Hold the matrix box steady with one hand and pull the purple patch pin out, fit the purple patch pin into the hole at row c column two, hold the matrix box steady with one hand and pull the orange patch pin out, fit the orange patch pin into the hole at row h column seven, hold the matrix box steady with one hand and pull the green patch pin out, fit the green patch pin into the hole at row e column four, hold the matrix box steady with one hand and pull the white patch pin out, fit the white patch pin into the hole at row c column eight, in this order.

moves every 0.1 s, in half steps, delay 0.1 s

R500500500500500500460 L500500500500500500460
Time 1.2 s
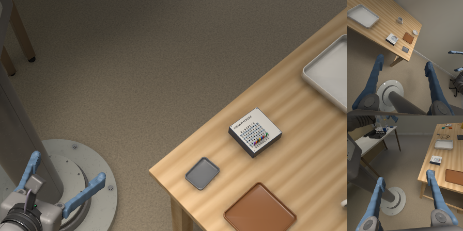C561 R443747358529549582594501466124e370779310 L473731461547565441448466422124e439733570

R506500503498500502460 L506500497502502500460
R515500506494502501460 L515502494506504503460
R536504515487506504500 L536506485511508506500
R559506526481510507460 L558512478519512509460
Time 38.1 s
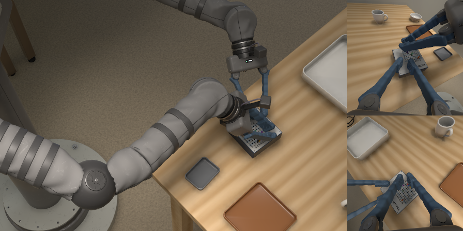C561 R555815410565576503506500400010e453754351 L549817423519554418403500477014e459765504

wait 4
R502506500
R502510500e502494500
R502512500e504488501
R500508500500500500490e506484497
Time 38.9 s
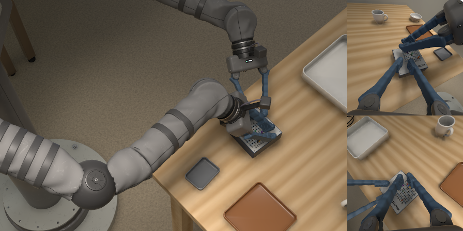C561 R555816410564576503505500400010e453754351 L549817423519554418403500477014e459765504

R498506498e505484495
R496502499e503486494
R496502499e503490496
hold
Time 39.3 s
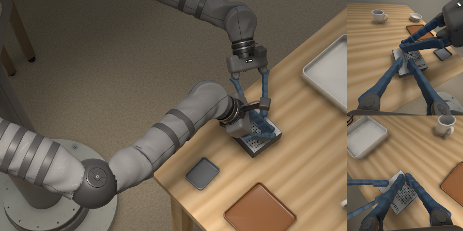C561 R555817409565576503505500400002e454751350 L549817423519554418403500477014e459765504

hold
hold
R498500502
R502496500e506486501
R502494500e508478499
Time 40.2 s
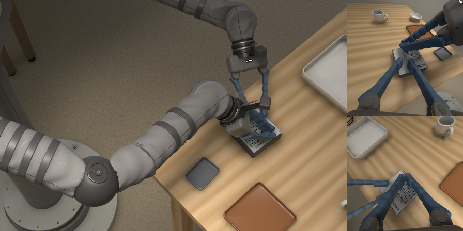C561 R555815409565576503506500400002e455748350 L549817423519554418403500477014e459765504

R500498500
hold
hold
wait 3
R500504500
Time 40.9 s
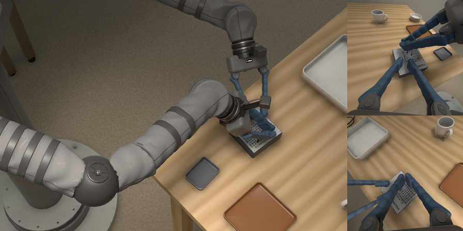C561 R555815410565576503506500400002e455747350 L549817423519554418403500477014e459765504

hold
hold
R500502500500500502510
R500502500500500502504
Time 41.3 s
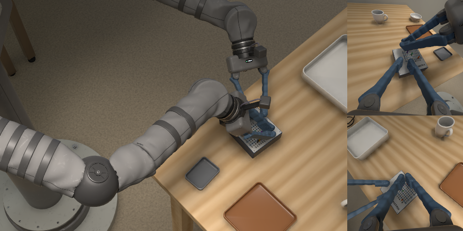C561 R555815410565576503506500400002e455747350 L549817423519554418403500477014e459765504

hold
hold
hold
hold
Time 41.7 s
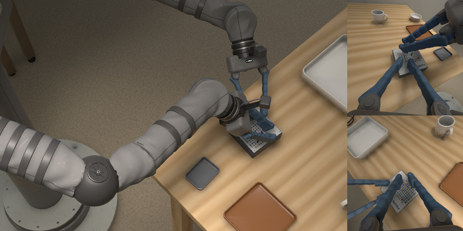C561 R555815410564577503506500400011e455747350 L549817423519554418403500477014e459765504

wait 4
R504500501
hold
hold
hold
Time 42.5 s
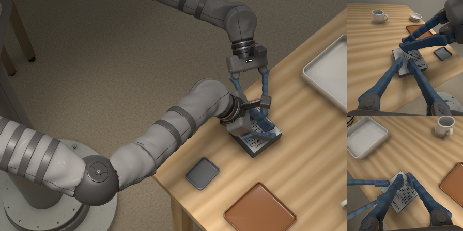C561 R555815410564577503506500400010e455747350 L549817423519554418403500477014e459765504

R498500500
hold
hold
hold
R502502498500500500490
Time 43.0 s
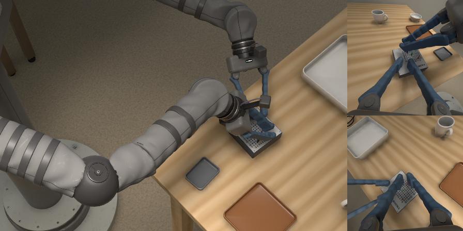C561 R555814409564577503506500400010e455747350 L549817423519554418403500477014e459765504

hold
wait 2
R500502500
hold
hold
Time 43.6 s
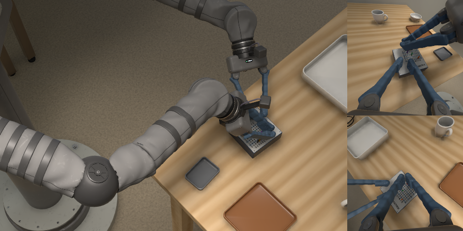C561 R555814409564577503506500400002e455747350 L549817423519554418403500477014e459765504

hold
hold
R502502500502500500510
R502502500502500500504
hold
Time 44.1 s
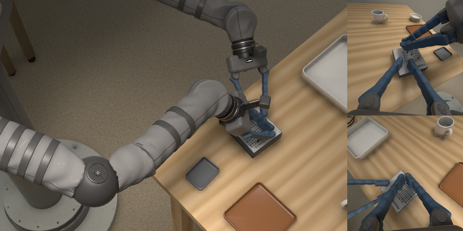C561 R555814409564576504506500400002e455747350 L549817423519554418403500477014e459765504

hold
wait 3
R500500500
R498500500
hold
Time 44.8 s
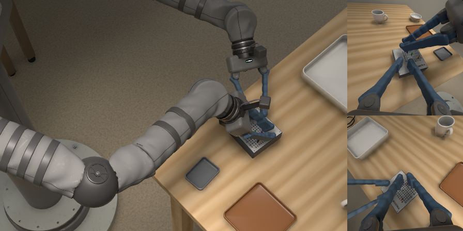C561 R555814410564576504506500400010e455747349 L549817423519554418403500477014e459765504

R500504500
R502504500
R502504500500500500490
hold
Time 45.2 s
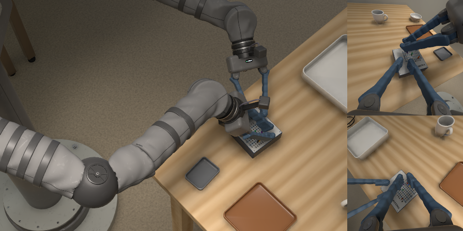C561 R554815410564576504506500400010e455747349 L549817423519554418403500477014e459765504

hold
hold
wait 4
R502498500
R502494500
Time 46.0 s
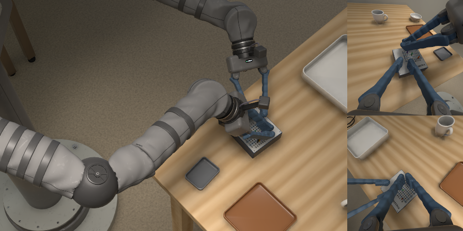C561 R554815410564576504506500400002e455748349 L549817423519554418403500477014e459765504

R502488500
R502480500
R502476500
R502474498
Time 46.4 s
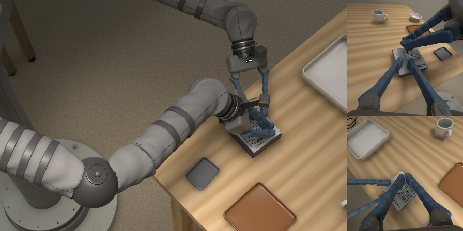C561 R554812410565576504506500400002e455746349 L549817423519554418403500477014e459765504

R502474498
R500478500
R490488497
R481496493
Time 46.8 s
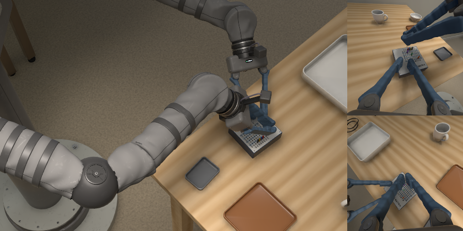C561 R554808410564576504506500400002e455744347 L549817423519554418403500477014e459765504

R469500488
R461502487
R461508487
R469516488
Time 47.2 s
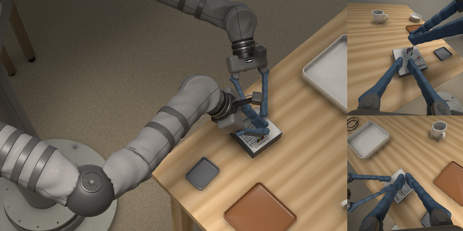C561 R548807407565576504506500400002e453744342 L549817423519554418403500477014e459765504

R481522493500500502500
R492524497
R498520498
R502514500
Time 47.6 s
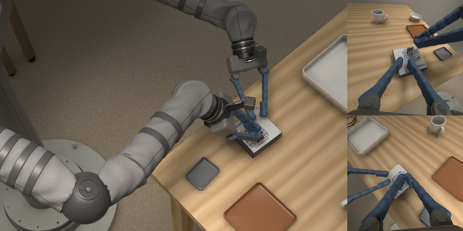C561 R545811407564577504506500400002e452745341 L549817423519554418403500477014e459765504

hold
R502504500
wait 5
R502504500
R502508498
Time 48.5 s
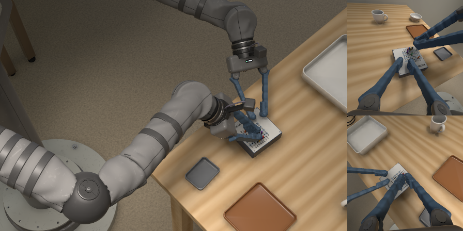C561 R545812406564577504506500400002e451746341 L549817423519554418403500477014e459765504

R502510498
R502510498
R502510500
hold
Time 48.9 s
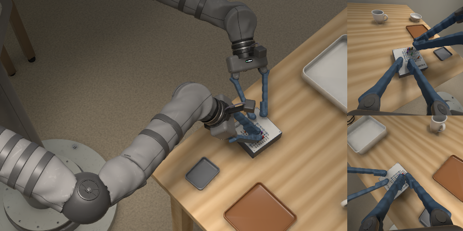C561 R546813406564577504506500400002e451746341 L549817423519554418403500477014e459765504

R502508500
R502508500
hold
hold
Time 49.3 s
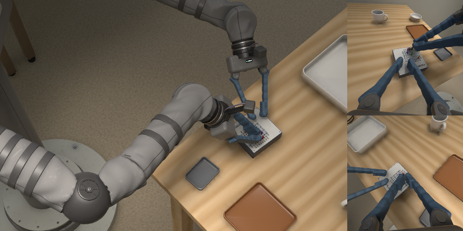C561 R546814406564577504506500400002e451747341 L549817423519554418403500477014e459765504

hold
R502508500
R500512500
R500516500
R500516500
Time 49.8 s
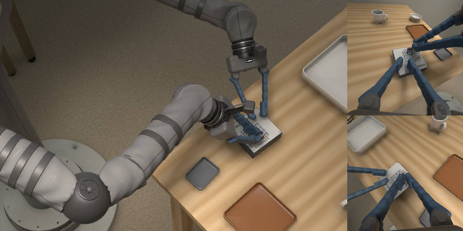C561 R545815406564577504506500400002e451748342 L549817423519554418403500477014e459765504

R500516498
R500518498
R500518498
R500516500
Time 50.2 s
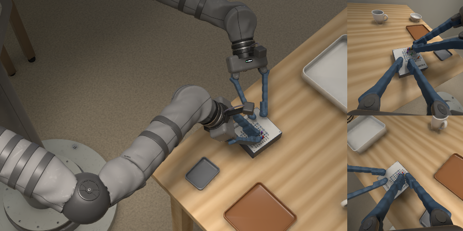C561 R545816406565576504506500400002e451749342 L549817423519554418403500477014e459765504

R500512500
hold
hold
R500506500
R502502500
R502500500
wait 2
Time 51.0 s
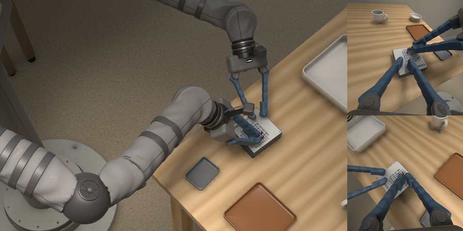C561 R546816406564577504506500400002e451749342 L549817423519554418403500477014e459765504

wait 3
R502498500
hold
hold
R500504500
R500510500
hold
R500510500500500500510
R500506500500500502504
R500502500
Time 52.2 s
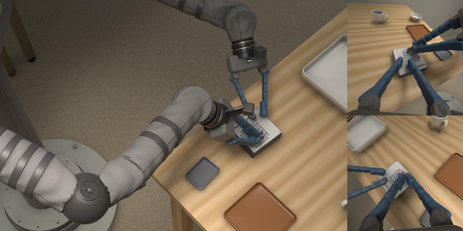C561 R546816406565576504506500400002e451749342 L549817423519554418403500477014e459765504

hold
hold
hold
hold
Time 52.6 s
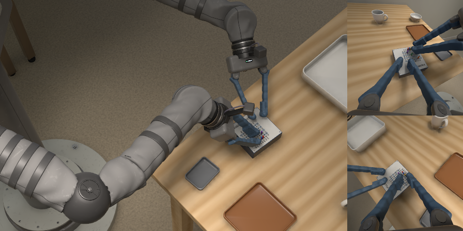C561 R545816407564577504506500400010e451749342 L549817423519554418403500477014e459765504

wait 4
R502504498
hold
hold
hold
R500492500 L495522503
R500480500 L497508504
R498458498 L498482502
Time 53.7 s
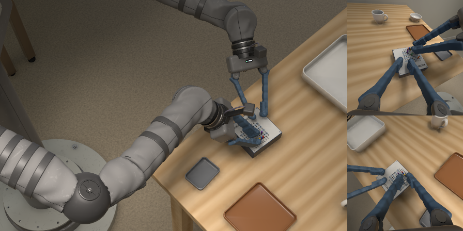C561 R545816406564577504506500400010e451748342 L549817423519555419403500477014e459765504

R493442495500502500540 L497452506502500500540
R474430486500502500540e495454465 L493422523502500500540
R450430479500500500540e485452449 L484412544500500500540
R439438474500500500540 L477424562500500500540
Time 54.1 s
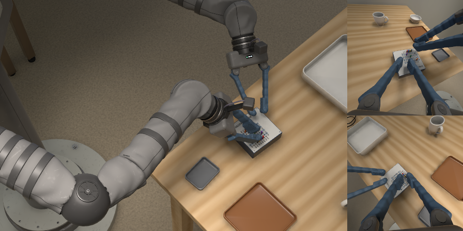C561 R543807405564577503505500400010e450742336 L548809425520556420403500476021e459764513

R437450473500500500540 L475438567500502500528
R447462477500500502526 L478454560
R458470480 L481464550e485500550
R469480488 L485476534e487502535
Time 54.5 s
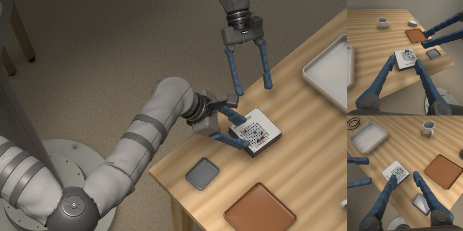C561 R533798401564576504505500400058e446737328 L544799435520556420403501477060e457762527

R481488491 L491484523498500502500
R488494496500500500500 L496492512
R496496497
hold
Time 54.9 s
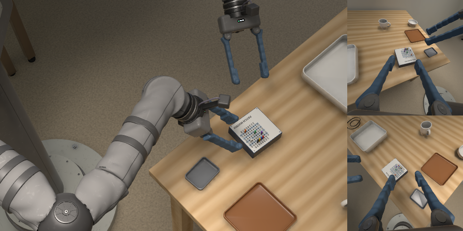C561 R530796399564577504505500400059e445736326 L543796439519556419403500476060e456763530

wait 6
R498498500
hold
hold
R500500500
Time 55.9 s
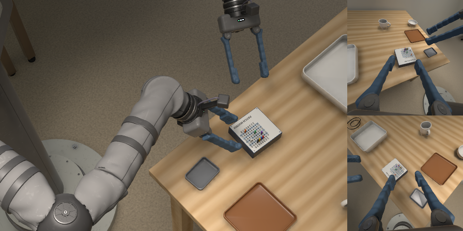C561 R529795399564577504505500400059e445735326 L543796439519556419403500477060e456763530

hold
hold
hold
hold
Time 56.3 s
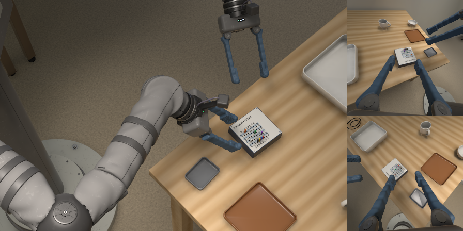C561 R529795399564577504505500400059e445735326 L543796439519556419403500477060e456763530

hold
hold
hold
hold
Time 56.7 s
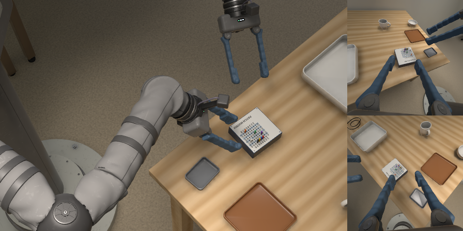C561 R529795399564577504505500400059e445735326 L543796439519556419403500477060e456763530

done
